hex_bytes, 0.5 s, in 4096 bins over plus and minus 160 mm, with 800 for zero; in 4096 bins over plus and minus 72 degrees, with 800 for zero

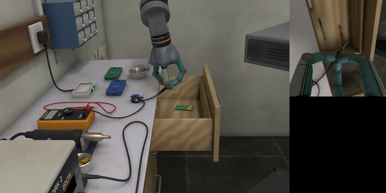R 64 351 888, 17 98 7, 73 -8 -68, 3, tips 0 -15 132, 7 4 131, -5 4 131. Camera 552, -3 39 92, 100 7 0

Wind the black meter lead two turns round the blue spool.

8034EC814884777712FFF800800800800800800800800800
